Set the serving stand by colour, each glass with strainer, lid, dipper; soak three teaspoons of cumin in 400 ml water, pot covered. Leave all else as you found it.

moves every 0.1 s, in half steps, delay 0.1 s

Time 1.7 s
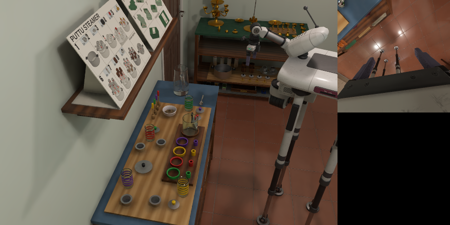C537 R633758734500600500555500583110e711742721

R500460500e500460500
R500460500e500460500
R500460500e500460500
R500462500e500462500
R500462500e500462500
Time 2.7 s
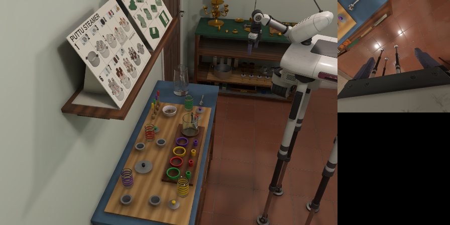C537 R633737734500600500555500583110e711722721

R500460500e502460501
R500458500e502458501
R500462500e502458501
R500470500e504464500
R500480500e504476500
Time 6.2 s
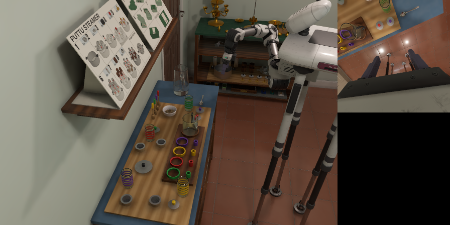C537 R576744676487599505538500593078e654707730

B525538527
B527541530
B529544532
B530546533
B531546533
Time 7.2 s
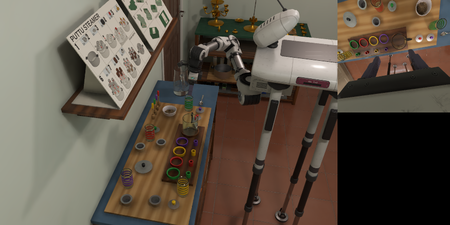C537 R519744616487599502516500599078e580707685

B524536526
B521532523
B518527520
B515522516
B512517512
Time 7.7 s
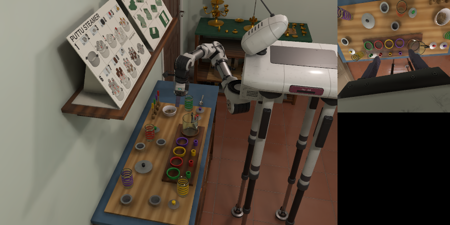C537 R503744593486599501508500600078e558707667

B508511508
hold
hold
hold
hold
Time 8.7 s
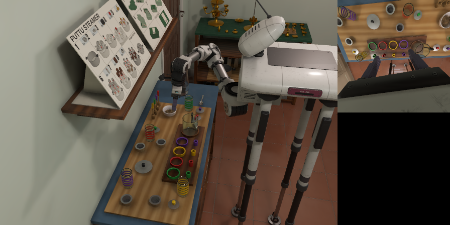C537 R500744589486599501507500600078e555707663

R488580508501494498500
R478594515501490498500e491546516
R467600525500482496500e490556518
R457596534500478496500e488564517
R446586540500472496500e486564513
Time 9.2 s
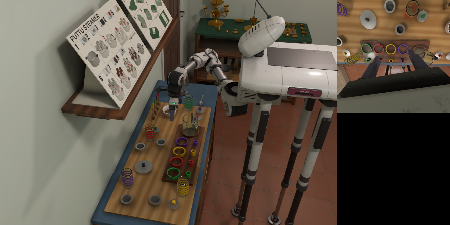C537 R495766593489599500497500600078e553717667

R436578547502468494500e482556507
R430568552502464494500e480548502
R425562557503462493500e473544497
R422556560503460493500e470538494
R423556558502460494500e467536490
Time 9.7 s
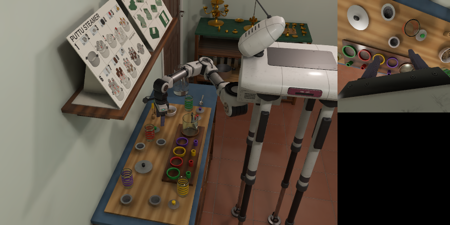C537 R476787608496600499464499593078e546734668

R426556555502466494500e471534492
R432554551502474496500e472532490
R450544540501484498500e478522491
R468532523
R484518511
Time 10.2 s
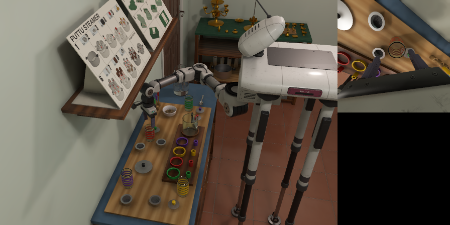C537 R463799619500600500446500584078e540740666

R494512504
hold
R500502500
hold
hold
R506514502
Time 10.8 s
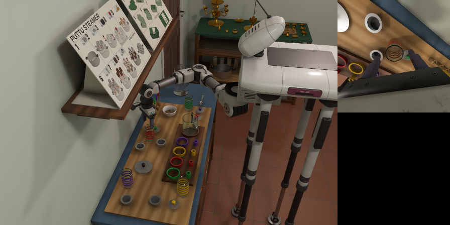C537 R462801620500600500446500584078e539742666

R508532506503500499500
R508546506
R504550502
R500544500
R500532500e500508500
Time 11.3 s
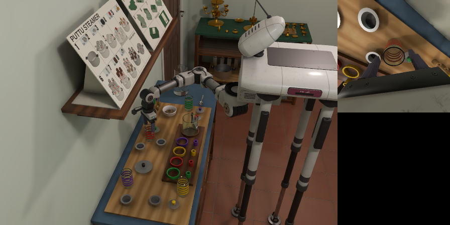C537 R463810621500600501446499584078e540746666

R500516500e500500500
hold
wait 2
R500498500500500500475
hold
hold
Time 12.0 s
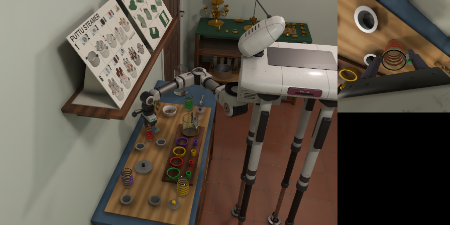C537 R463813621500600501446499584078e540747666

hold
hold
hold
R501488498
R502464494500500500495
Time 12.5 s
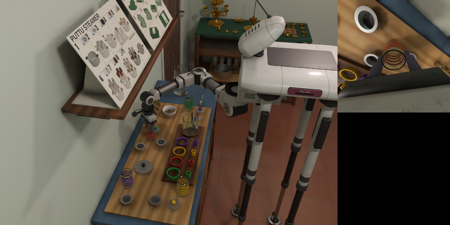C537 R463813621500600501446499584057e540747666

R515440480
R532428455
R549434432e499460497
R560450417
R565466410
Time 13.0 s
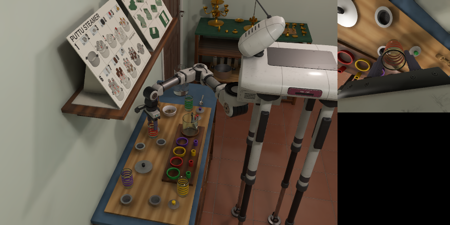C537 R470798610500600501446499584057e540741666

R569480406
R569488406e474488484
R570492404e466488479
R567494405e459488474
R568498403498500499500e453492469
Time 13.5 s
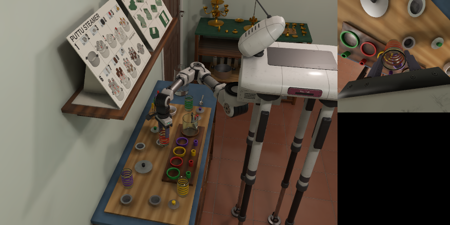C537 R489794584500600501446499584057e533736662

R566502408e449492463
R561506413
R549510432
R530514456
R513516480
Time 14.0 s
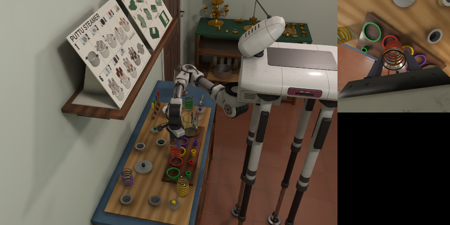C537 R502796565500600501446499584057e522735653

R505514493
R501508498
hold
hold
hold
R493514497
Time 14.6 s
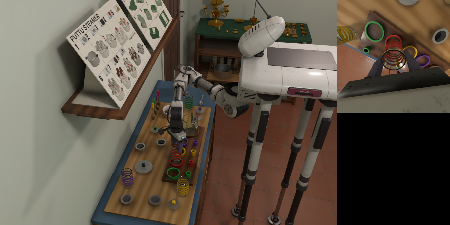C537 R503798563500600500446500584057e520736652

R488530493
R491542492
R495542496
R498534499
R499526502e498502495
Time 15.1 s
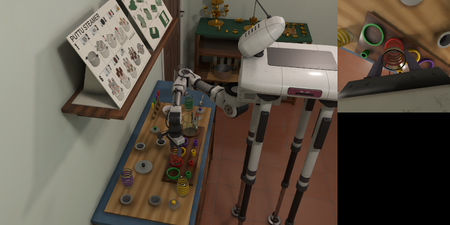C537 R501807562500600500446500584057e518741650

R499514502502500501500e498498499
hold
R498508499
hold
R498510499500502500521
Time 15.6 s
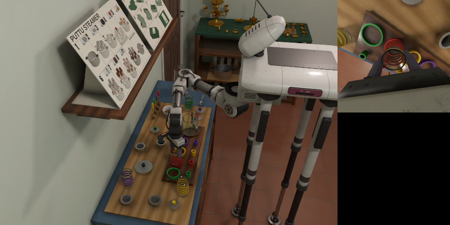C537 R501808562500600501446499584057e518741650

hold
R497510501500500500500
hold
hold
hold
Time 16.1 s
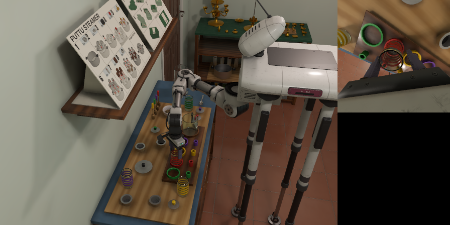C537 R501808562500600500446500584078e518741650

R499502502
R499492502
R499476502
R500462500
R498452499
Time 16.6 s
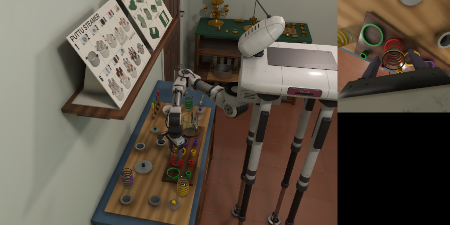C537 R501805562500600500446500584078e518740650

R486440492
R470430485e488458482
R443440471
R420460457
R407482449
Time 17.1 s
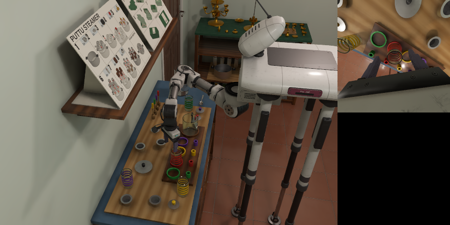C537 R492790558500600500447500585078e516733647

R401496447
R401508447e453504432
R401516447e456510431
R402520449e459512428
R403522447e463514425
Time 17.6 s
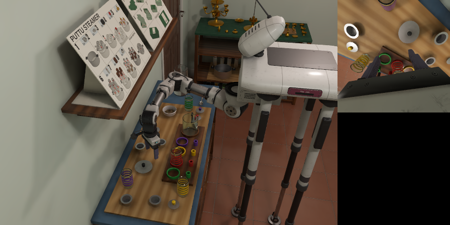C537 R468791545500600501447500585078e503733629

R403522447497500501500e464520421
R403524447e468520419
R408528452e471518416
R416530457
R437528469
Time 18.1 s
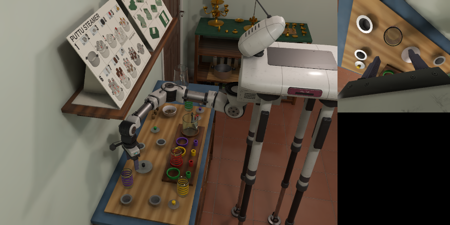C537 R444796532501600500446500584078e494738609

R460524481
R481518489
R493512497
R498508499
hold
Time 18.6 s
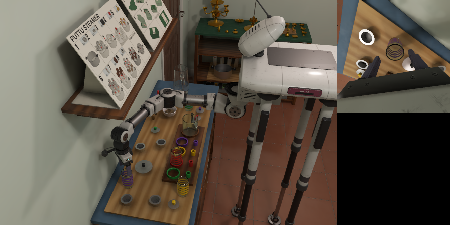C537 R436801529500600500446500584078e492741599

hold
hold
R502514505
R505532509502500501500
R503548508
R501552503e499520502
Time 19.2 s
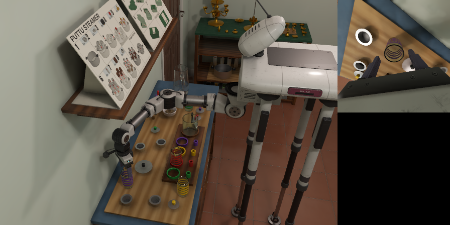C537 R437805529499600501446499584078e492743600

R500544500
R500530500
R500514500
hold
R500500500
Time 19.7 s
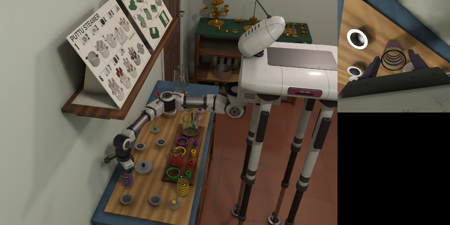C537 R437813530499600501446499584078e492747600

hold
R500500500500500500475
hold
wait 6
R502496501500500500494
R506478507
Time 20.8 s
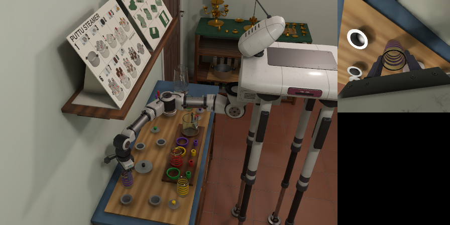C537 R437813530499600501446499584058e492747600

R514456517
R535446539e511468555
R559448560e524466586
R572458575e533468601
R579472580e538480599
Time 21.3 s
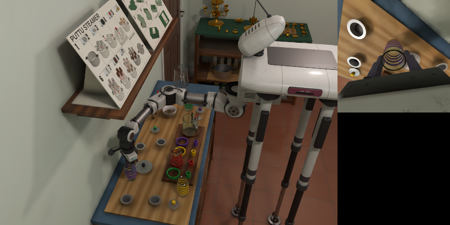C537 R444804537499600501446499584058e495741611

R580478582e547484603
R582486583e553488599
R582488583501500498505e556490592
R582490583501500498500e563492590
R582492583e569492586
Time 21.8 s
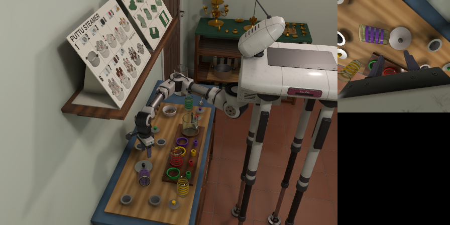C537 R464799557499600501446499584052e507737636

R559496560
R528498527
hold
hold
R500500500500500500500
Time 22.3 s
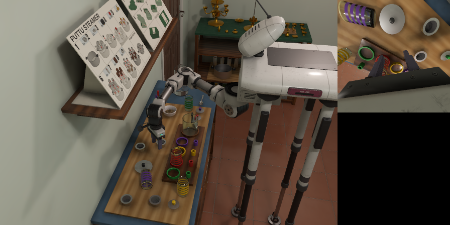C537 R475797569500600501447499584053e517736649

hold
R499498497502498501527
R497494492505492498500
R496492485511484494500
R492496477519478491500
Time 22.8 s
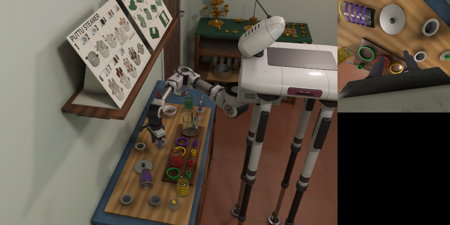C537 R475797568500600502445498583058e516736647

R492504473522472490500
R490508472522470490500
R490508472522470490500
R488508471524472489500
R488510471524472489500e462480421
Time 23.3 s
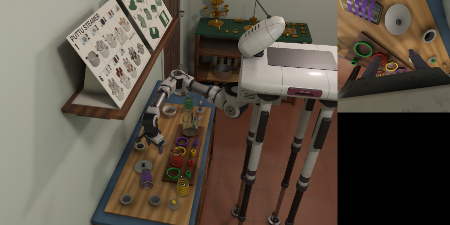C537 R473797562506598520427491567080e505733632

R488512471524470491500e468466417
R488510471522470490500e473468416
R489510469522470490500e475482417
R488512471523470488500e480480415
R488514471524470491500e484480415
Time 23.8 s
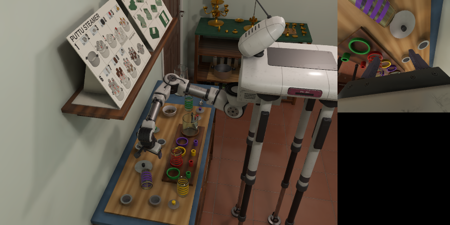C537 R470800553507590544410487541080e496726607

R488512471524470491500e486490416
R489512469522470490500e490494417
R485512470522472490500e494496417
R485512470522472490500e495506420
R485514470522470490500e496518424
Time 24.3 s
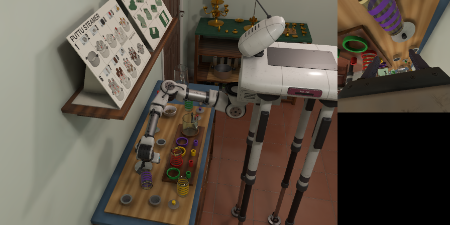C537 R466803546502578562401491514080e494725586

R487514470522470490500
R486516468522472490500
R485518465519476491500
R486524466514482493500
R490524472
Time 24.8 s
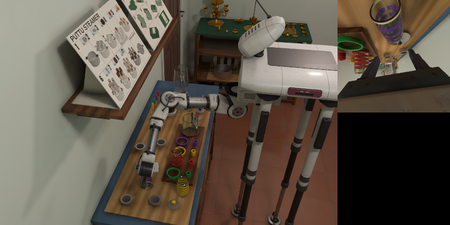C537 R463806538493567574400499492080e494730572

R493522480502496501500
R496516489
R497512497
hold
hold
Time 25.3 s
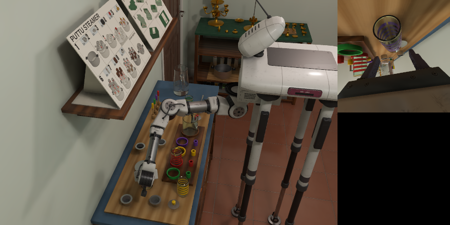C537 R461811534490564576401500487080e494735566

hold
R503520499e501508494
R504544500502500501500e501522487
R504564502e501536483
R502566501
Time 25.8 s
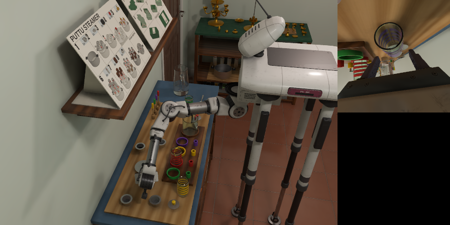C537 R462817534490564577401500487080e494737565

R500556500
R501538498
R500520500
R500508500
hold
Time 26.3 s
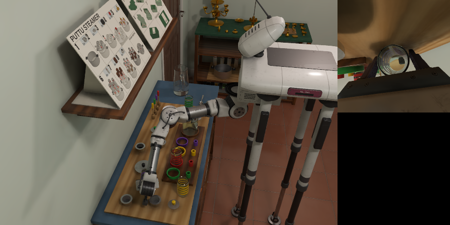C537 R462827534490563577401500487080e494745562

hold
R500500500500500500470
hold
hold
hold
hold
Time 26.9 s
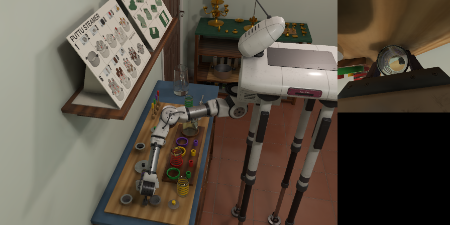C537 R461827534490563577401500487057e494745562

hold
R500496500
R500472500
R500440500500500500490
R504416506497498497500e497438527
R508406512494494493500e498426540
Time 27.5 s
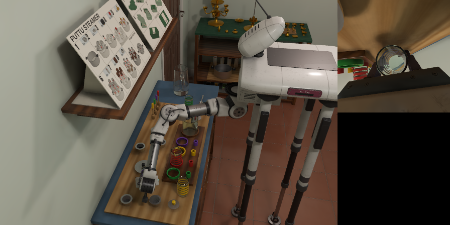C537 R462820534490564576401500487057e494742564

R515410526486488487500e498420571
R525420537480484481500e501424590
R530438546476480474500e504438602
R533456545476480474500e510448602
R535472545476480474500
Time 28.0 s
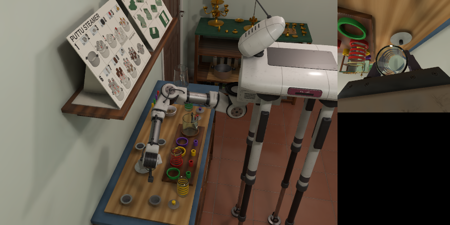C537 R467801542491576564405512473057e494723582

R535478545476480474500
R533484545474478474500
R533488545474478474500
R535492545476478474500e527496594
R535494545476480474500e532498592
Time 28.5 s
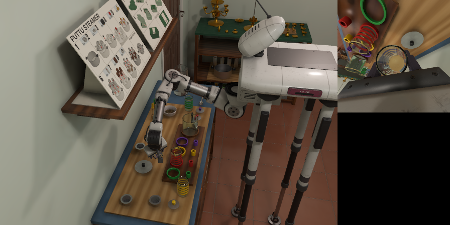C537 R476796553499589545416524451057e498718608

R535496545475480476500
R536498544474480476500
R536498544476478474500
R536496544476478474500
R535496545476478474500e544526575
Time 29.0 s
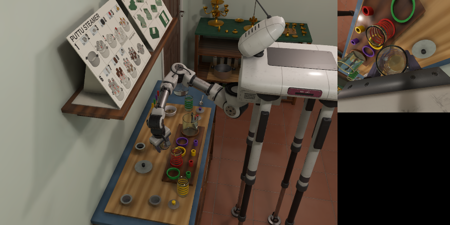C537 R485796565513596525433527431057e507721631

R537496546474480474500e547526573
R537496546476480474500
R537496546476480474500
R537496546476478474500
R536496548475478476500e548536551
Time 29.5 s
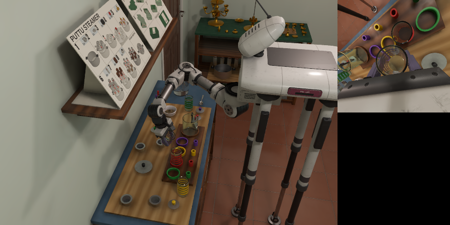C537 R495795576532594508453523415057e519729649

R536496548475478476500e545536543
R537496546476478474500e544536540
R537498546474478474500e540526533
R536500548476478474500e540500528
R536502548476478474500e534490521
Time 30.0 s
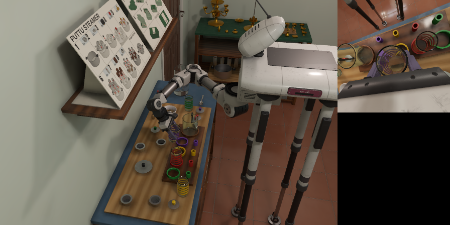C537 R504795589552586495474510404057e530738660

R537506551478480475500e531488518
R538520558485488485500e543494523
R539532560494494493500e552486527
R529536543e533480514
R513530521500500500500e510484502
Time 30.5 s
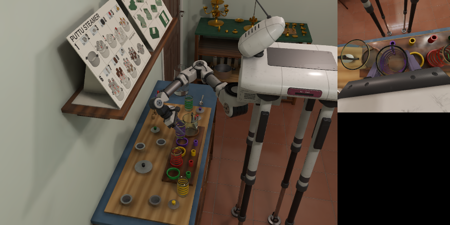C537 R515801603564576491487500401057e542734667

R502522505e502496501
R499514502e498506499
R500506500e498504499
hold
hold
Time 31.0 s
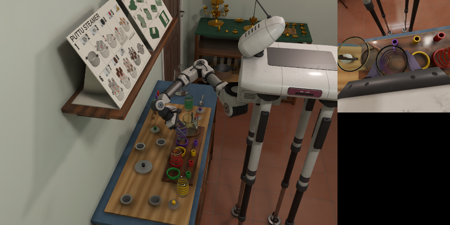C537 R515804604564577491487500401057e543734667

hold
R503516499502500501500
R505532498
R505542498501500503500
R501542498e496520500
R501536498e491514496
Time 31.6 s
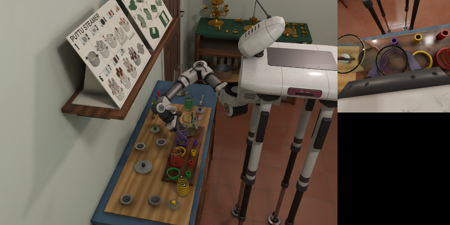C537 R516809604563577492487501401057e542738667

R498526499
R500512500
R500504500
hold
hold
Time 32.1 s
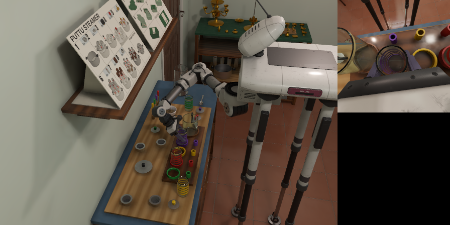C537 R516815604563577492487501401057e541740667

R500500500500500500521
hold
hold
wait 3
R500492500
R500478500
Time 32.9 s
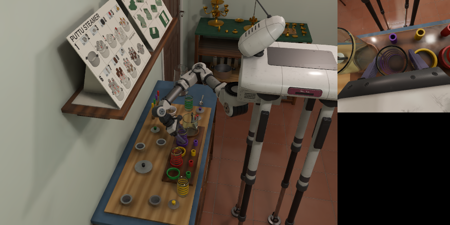C537 R516815604563577492487501401078e541740667

R500462500
R500450500e505470498
R500444500e507464499
R500440500e511464500
R501436507503504499500e518464503
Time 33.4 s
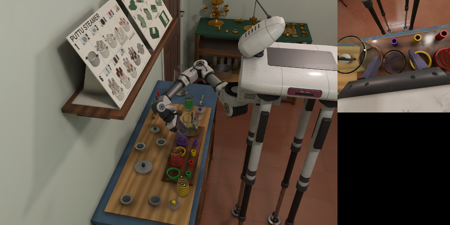C537 R516805604563578492487501401078e543734667

R504432517506514501500e531456505
R504438530508524501500e550450511
R506456537512532503500e558456512
R505474544514538502500e557464509
R505484544514538502500e559470510
